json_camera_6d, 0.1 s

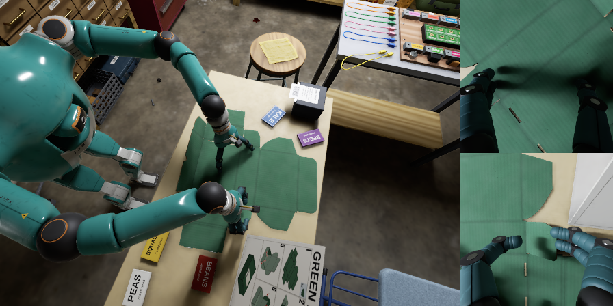R 48 189 702, 39 37 85, -13 93 -35, 43, tips 0 -29 129, 12 27 130, -12 36 133. L 19 19 817, 29 67 68, -77 59 -25, 126, tips 0 74 146, 12 -74 147, -12 -74 146. Base. Camera 769, 0 -42 -91
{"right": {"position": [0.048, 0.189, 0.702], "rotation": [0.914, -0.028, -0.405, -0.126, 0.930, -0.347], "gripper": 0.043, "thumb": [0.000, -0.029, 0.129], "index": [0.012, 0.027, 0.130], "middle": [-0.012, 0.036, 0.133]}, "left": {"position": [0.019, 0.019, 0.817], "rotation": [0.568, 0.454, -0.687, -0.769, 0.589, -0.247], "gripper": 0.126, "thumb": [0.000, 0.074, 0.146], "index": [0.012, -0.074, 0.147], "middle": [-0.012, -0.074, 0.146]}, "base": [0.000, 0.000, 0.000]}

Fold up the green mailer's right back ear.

{"right": {"position": [0.047, 0.205, 0.707], "rotation": [0.914, -0.023, -0.405, -0.103, 0.952, -0.287], "gripper": 0.036, "thumb": [0.000, -0.029, 0.129], "index": [0.012, 0.028, 0.130], "middle": [-0.012, 0.020, 0.127]}, "left": {"position": [0.019, 0.024, 0.834], "rotation": [0.563, 0.469, -0.681, -0.780, 0.574, -0.249], "gripper": 0.116, "thumb": [0.000, 0.070, 0.148], "index": [0.012, -0.074, 0.147], "middle": [-0.012, -0.067, 0.149]}, "base": [0.000, 0.000, 0.000]}
